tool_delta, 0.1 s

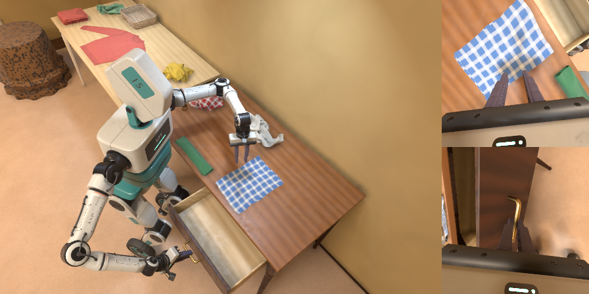R -110 1435 507, 56 70 45, -55 72 -43, 11. L 147 1207 919, 3 99 -17, -99 1 -15, 36. Base. Camera 2118, 3 77 64, 100 -3 0

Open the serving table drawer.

R503510488498501500489 L500501499500500500500 B500500500
